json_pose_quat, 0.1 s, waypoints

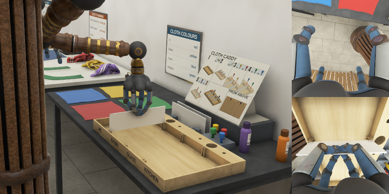R 509 -162 939, -1 -6 -100, 26 -96 5, 5, tips 0 -13 176, 12 -2 176, 0 12 176, -12 1 176. L 465 426 1109, 0 0 -100, 42 -91 0, 195, tips 0 110 179, 110 0 179, 0 -110 179, -110 0 179. Base. Camera -902 -1104 1521, 81 52 -29, 55 -84 3
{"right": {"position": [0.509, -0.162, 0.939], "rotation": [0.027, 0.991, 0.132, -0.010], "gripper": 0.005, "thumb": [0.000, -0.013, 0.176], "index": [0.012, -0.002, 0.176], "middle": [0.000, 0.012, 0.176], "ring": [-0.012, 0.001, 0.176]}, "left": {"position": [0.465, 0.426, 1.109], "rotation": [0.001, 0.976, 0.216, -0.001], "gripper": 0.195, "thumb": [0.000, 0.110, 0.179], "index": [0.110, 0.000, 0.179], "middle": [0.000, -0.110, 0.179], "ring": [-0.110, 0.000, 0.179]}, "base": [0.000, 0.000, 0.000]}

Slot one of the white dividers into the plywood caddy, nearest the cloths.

{"right": {"position": [0.508, -0.162, 0.934], "rotation": [0.024, 0.990, 0.136, -0.010], "gripper": 0.000, "thumb": [-0.001, 0.007, 0.162], "index": [-0.009, 0.014, 0.161], "middle": [0.004, -0.009, 0.162], "ring": [0.009, -0.014, 0.161]}, "left": {"rotation": [0.002, 0.976, 0.216, 0.001]}}
